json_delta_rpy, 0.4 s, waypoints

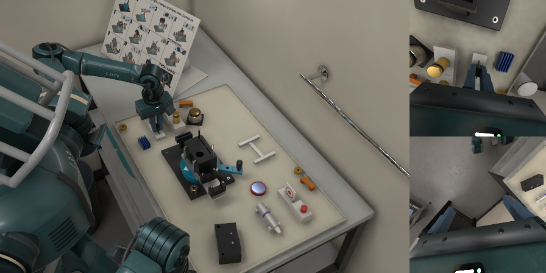R 371 -189 1168, 0 0 -100, 0 100 0, 110. L 186 511 891, 1 0 -100, -82 -57 0, 11. Base. Camera 469 -504 1935, -8 69 -72, 99 12 0

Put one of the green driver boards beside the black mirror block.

{"right": {"position": {"x": 0.0, "y": 0.0, "z": -0.1}}, "left": {"position": {"x": 0.0, "y": 0.0, "z": 3.0}, "grip": 0.00}, "base": {"forward": -0.1, "left": -0.1, "turn_left": 0.0}}
